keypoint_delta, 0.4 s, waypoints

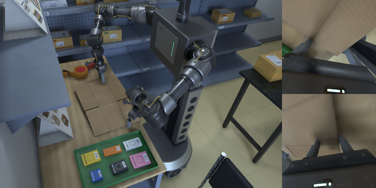R -217 1065 1270, 12 96 -24, -44 26 86, 62. L 30 1109 932, -11 99 8, 59 0 80, 110. Base. Camera 1123, 4 68 73, 100 -6 0

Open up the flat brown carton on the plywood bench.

R504464492500499501504499493 L500500500499498506490500513 B500500500
